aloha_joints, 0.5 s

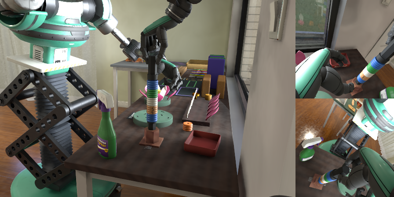R joints 109 20 -100 59 125 -115 -134, 519 -124 278, 0 -1 -100, -100 4 0, 9, tips 16 30 124, 15 64 125, 7 45 63, -10 43 55, -22 42 51. L joints 39 40 -49 113 38 -38 76, 516 -18 175, 0 -80 -60, -100 -1 1, 55, tips 15 -12 124, 23 -82 125, 6 -82 125, -10 -40 66, -21 -39 60. Torso joints 184. Base. Camera 800 -821 370, -38 88 -28, 92 40 2
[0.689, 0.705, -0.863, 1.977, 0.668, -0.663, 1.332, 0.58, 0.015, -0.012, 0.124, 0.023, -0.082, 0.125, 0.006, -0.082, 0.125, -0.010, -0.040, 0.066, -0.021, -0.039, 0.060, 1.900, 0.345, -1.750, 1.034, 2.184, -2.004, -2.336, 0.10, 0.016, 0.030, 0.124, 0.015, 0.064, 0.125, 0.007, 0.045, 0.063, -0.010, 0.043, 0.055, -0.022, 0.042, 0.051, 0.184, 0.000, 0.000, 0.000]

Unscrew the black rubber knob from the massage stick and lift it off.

[0.688, 0.704, -0.863, 1.977, 0.668, -0.663, 1.332, 0.58, 0.015, -0.012, 0.124, 0.023, -0.083, 0.125, 0.007, -0.082, 0.126, -0.010, -0.040, 0.067, -0.021, -0.039, 0.060, 1.899, 0.345, -1.749, 1.033, 2.183, -2.004, -2.337, 0.21, 0.016, 0.022, 0.124, 0.015, 0.071, 0.126, 0.007, 0.044, 0.066, -0.010, 0.042, 0.058, -0.022, 0.041, 0.053, 0.184, 0.000, 0.000, 0.000]
